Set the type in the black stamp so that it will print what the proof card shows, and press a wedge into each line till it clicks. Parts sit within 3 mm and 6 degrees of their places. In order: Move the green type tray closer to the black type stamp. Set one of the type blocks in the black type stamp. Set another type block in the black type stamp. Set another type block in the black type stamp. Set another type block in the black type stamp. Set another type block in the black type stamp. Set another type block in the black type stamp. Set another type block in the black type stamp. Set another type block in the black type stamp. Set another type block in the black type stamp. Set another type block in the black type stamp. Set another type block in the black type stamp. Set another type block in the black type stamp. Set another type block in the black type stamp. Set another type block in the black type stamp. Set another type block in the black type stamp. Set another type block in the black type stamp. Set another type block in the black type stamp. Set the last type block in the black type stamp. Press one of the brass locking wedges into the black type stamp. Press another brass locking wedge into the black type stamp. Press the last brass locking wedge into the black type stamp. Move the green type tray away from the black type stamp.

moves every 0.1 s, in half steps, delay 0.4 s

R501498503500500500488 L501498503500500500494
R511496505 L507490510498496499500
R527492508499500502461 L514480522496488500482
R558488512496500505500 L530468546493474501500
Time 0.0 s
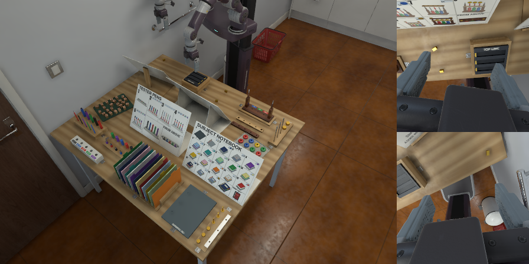C550 R429767712500600501443499582094e474673750 L481784618501600501443500582094e520684658

R586486518495500507467 L548462574488458503481
R601486523495500507500 L561458590483448503500
R606486523493500506488 L566458599482444505482
R588488519494500504500 L565458601483440508500
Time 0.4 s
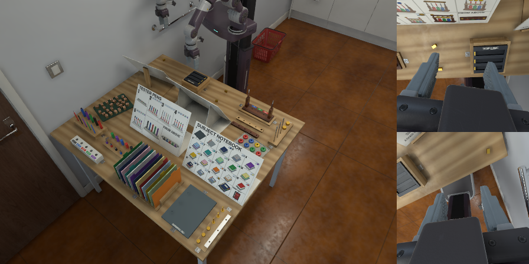C550 R433767713499600501443499582051e476672751 L483782620501600499438502579070e521682660

R561494511497500501500 L564458598483440508482
R534496506 L561460595485442509500
R514498502500500500500 L560462592486446511494
L553468578489454510500e586486558
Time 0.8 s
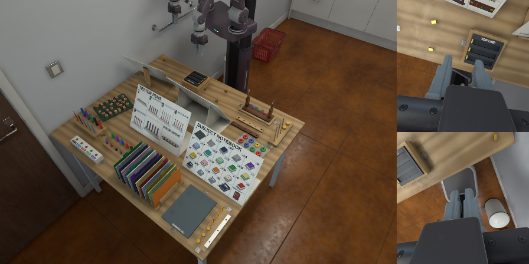C550 R451764716494600497443499582009e491665760 L493774636500599488417507555033e532670676

L538476556491466509500e563492535
L521488531496480505500e533496515
L508496512e513500506
Le500500500
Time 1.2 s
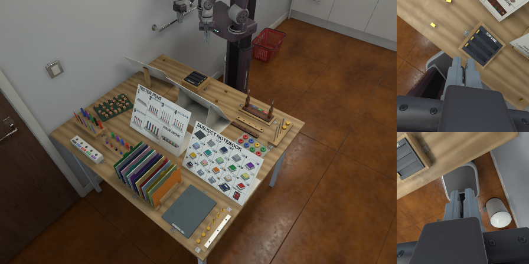C550 R459763718492600495443499582009e496664765 L508765658499596474401503512008e551663694

hold
hold
hold
L501498503
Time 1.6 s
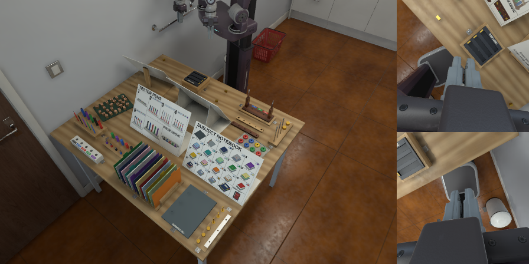C550 R459763718492600495443499582009e496664765 L512763663500595470400500500008e560662699

R501498503 L501496503
R501498503 L501498503
hold
hold
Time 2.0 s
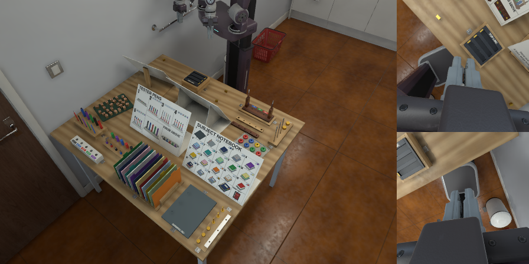C550 R459763718492600495443500582009e496664765 L512763663500596471400500500008e560662699

hold
B499501500
B498505500
L502498501 B495511500
B492517500
R508496497500500500500 B489523500
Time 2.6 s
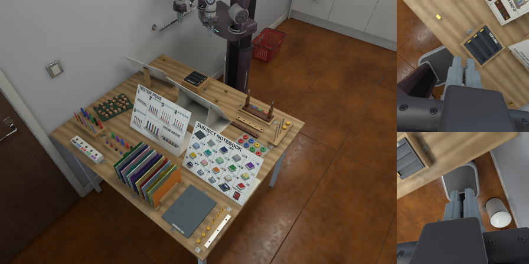C550 R459763718492600495443500582009e496663765 L512763664500596471400500500008e560662699

R508496497 B487528500
R505498498 B484533500
B482538501
B480543501
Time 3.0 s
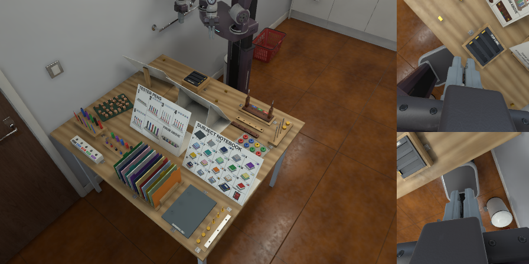C550 R461763717493600495443500582009e500663763 L514763663500596470400500500008e564662697

B478547500
B476551500
B475555501
B473559501
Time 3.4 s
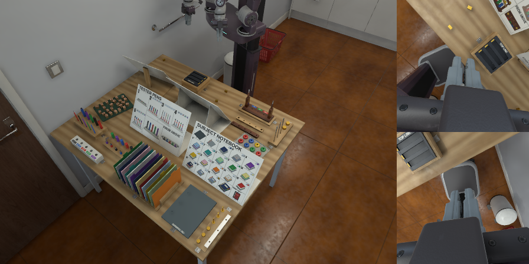C550 R474763710493600495443500582009e513663755 L526763655500596471400500500008e577662690

B471562500
B469565500
B469566501
B468568501
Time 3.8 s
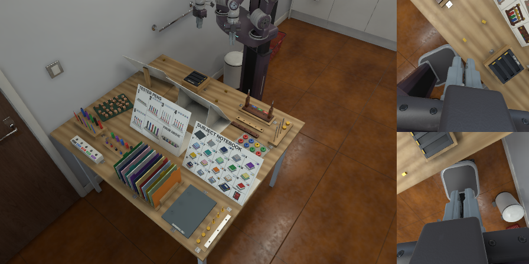C550 R495763697493600495443500582009e533663744 L548763643500596470400500500008e597662678

B468569501
B467570500
B467569500
B467569501
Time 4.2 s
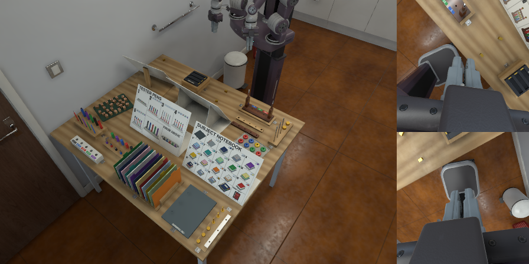C550 R521763682493600495443500582009e558663729 L574763628500596471400500500008e622662663

B468569501
B469567501
B469566500
B470564500
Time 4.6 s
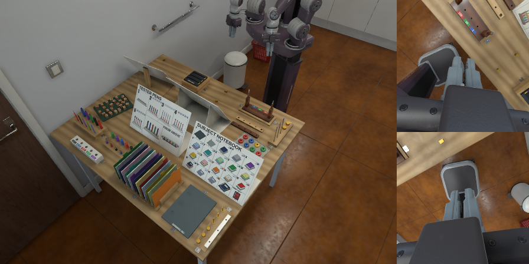C550 R549763666493600495442500582009e586663713 L602763612500596471400500500008e650662648

B471562500
B473558501
B474556501
B476552501
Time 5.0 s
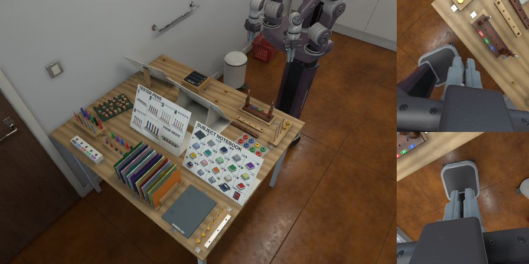C550 R576763650493600495442500582009e613663697 L629763596500596471400500499008e677662632

B477548500
B480542500
B482538500
B485533501
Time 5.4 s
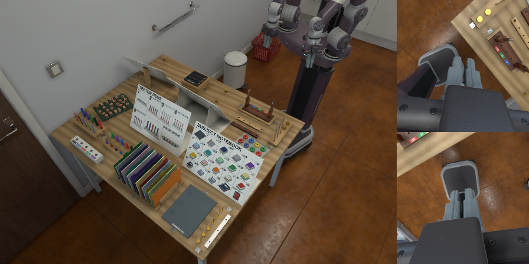C550 R600763636493600495442500582009e636663684 L653763582500596471400500499008e701662618

B487528500
B489523500
B492517500
B495511500
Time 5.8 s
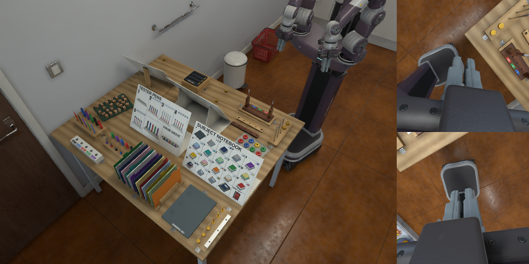C550 R618763626493600495442500581009e654663674 L671763572500596471400500499008e718662608

B497505500
B499503498
R497500503 B499506494
B498512488
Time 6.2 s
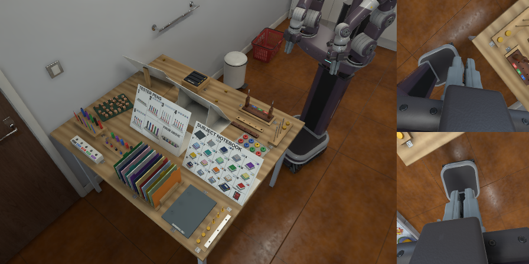C550 R627763621493600495442500581009e663663668 L679763567500596471400500499008e728662603

B496519481
B496526474
B495532468
B494537463
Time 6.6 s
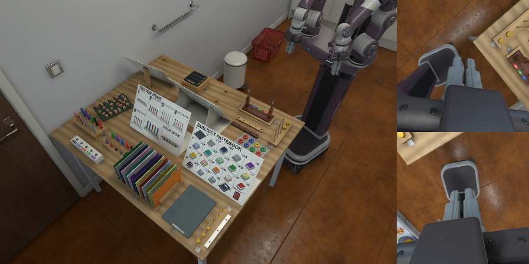C550 R628763620493600495443500582009e666663667 L681763566500596470400500500008e730662602

B493542458
B493547452
B493552447
B492557443
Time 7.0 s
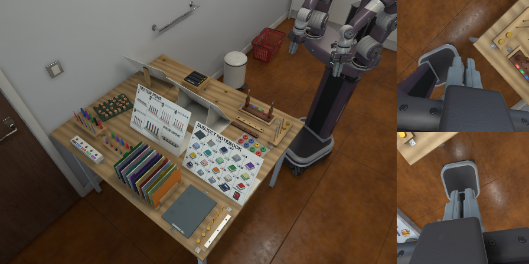C550 R634763619492600496448500586009e674663663 L683763561498596471400500507008e733662593

B492561440
B491564436
B491568432
B491571428
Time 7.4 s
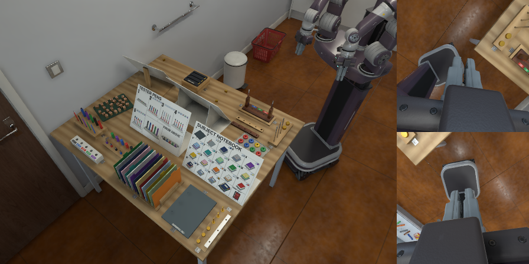C550 R642763616492600496459500591009e689663654 L684763554495596471402500518008e739662577

B491573427
B491574425
B491575425
B491577423
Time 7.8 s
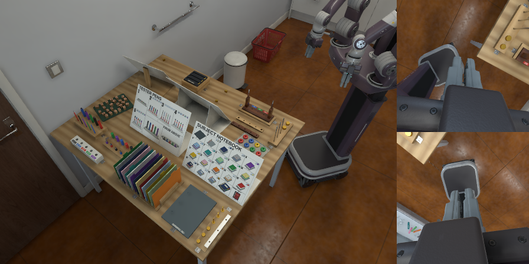C550 R656763608491600498478500598009e708663638 L684763539489596473407500538008e743662553

B490578423
B490576424
B491576424
B491573426
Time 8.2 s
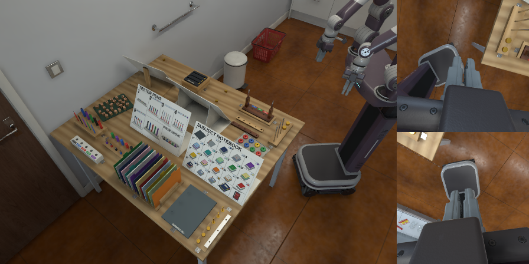C550 R669763597491600500499500600009e726663615 L682763523483596476418500557008e741662525

B491572428
B491569430
B492567433
B492563436
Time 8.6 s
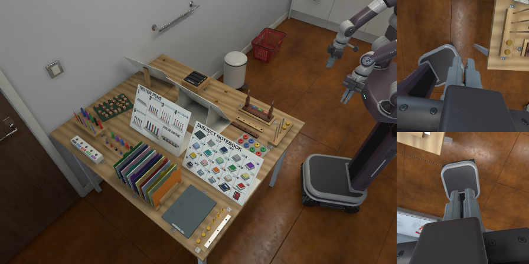C550 R678763585491600502519500598009e739663588 L676763510479596479430500572008e734662497

B492560440
B492556444
B492550450
B493545455
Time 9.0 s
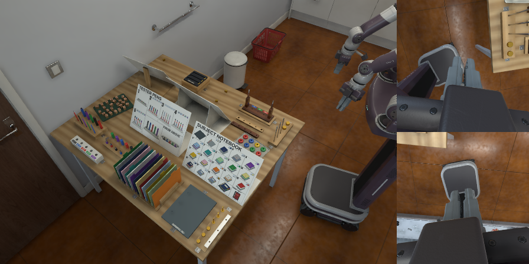C550 R686763569492600504541500591009e745663562 L666763496475596485448500586008e721662474

B494540460
B495534465
B495528471
B496523477
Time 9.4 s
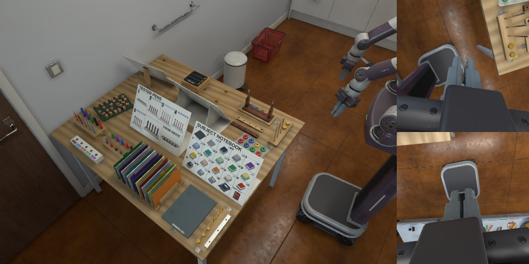C550 R688763558493600505554500584009e746663540 L658763489473596489462500592008e708662457

B497517483
B498511489
hold
B500504499
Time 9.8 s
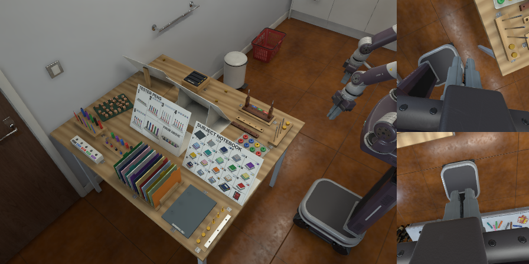C550 R689763549493600506564500577009e745663527 L651763484472596492473500596008e699662447

B500507500
B499513500
B498518500
B497524500
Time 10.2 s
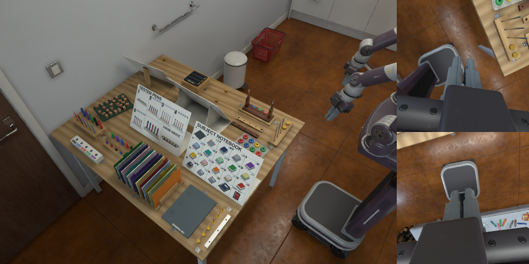C550 R689763546494600506566500575009e744663522 L649763482472596493476500597008e695662444

B497530500
B497535500
B496540499
B495545499
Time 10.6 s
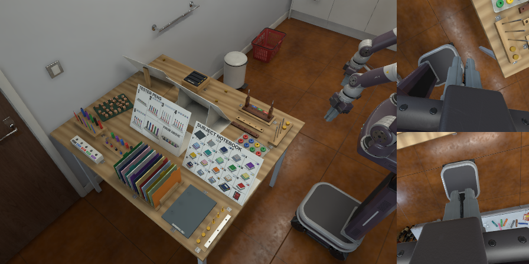C550 R687763544493600506566500575009e741663518 L647763480471596493476500597008e692662440

B495549499
B495554500
B495557500
B494562499
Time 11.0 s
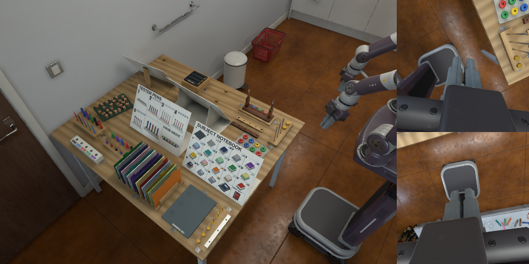C550 R680763533493600506566500575009e733663506 L640763470471596493476500597008e684662429

B494564499
B493568499
B493571499
B493573499
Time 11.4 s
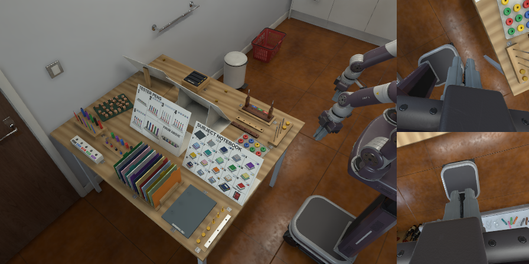C550 R666763514493600506566500575009e720663489 L625763450471596493477500597008e671662411

B493574499
B493575499
B493576499
B493576499
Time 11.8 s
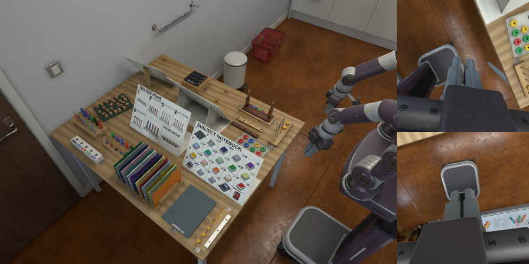C550 R652763495494600506567500575009e703663466 L611763431471596493477500597008e654662389

B492577499
B492577499
B493575499
B493574499
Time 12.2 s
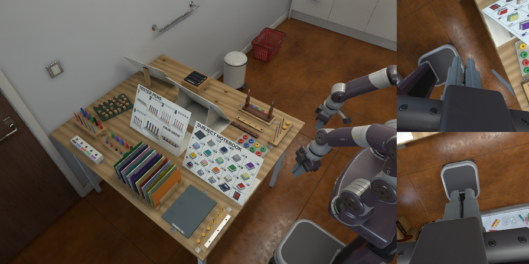C550 R631763466494600506567500574009e685663441 L590763403471596493477500597008e635662364

B493572499
B493571499
B494568499
B494567499
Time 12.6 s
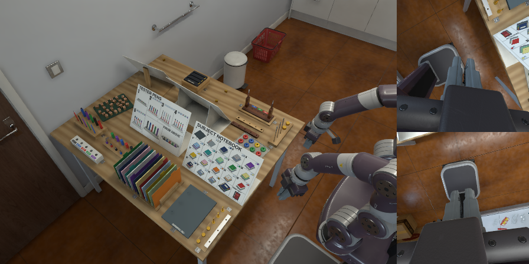C550 R614763443494600506567500574009e666663415 L573763380471596493478500597008e616662338

B494563499
B494559499
B495555499
B495551500
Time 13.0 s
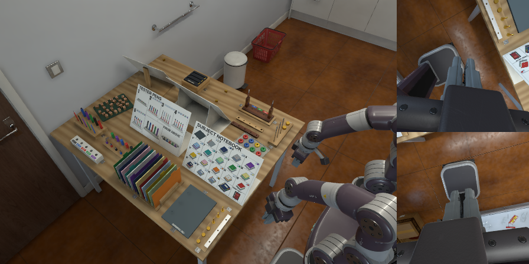C550 R594763417494600506567500574009e648663391 L553763354471596493478500598008e598662314

B495546500
B496541499
B497537499
B497532500
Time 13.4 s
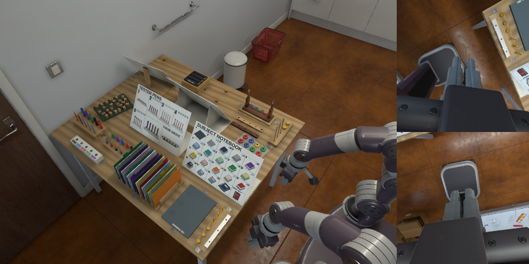C550 R579763397494600506568500574009e633663371 L537763334471596494478500598008e583662295

B497526500
B498521500
B499516500
B499510500
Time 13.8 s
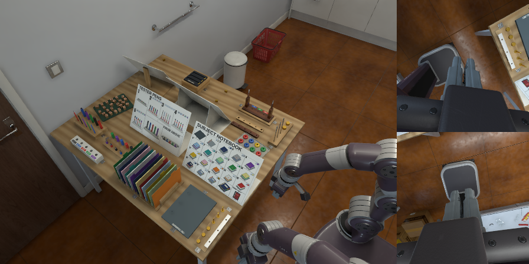C550 R568763382494600506568500574009e622663357 L527763320471596494478500598008e572662280

hold
hold
hold
B500501499
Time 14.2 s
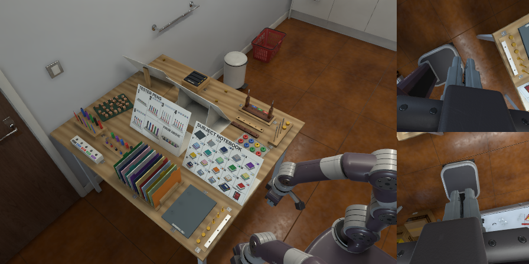C550 R563763375494600506568500574009e617663350 L521763312471596494478500598008e566662273

B501505496
B501511491
B502517486
B503522480
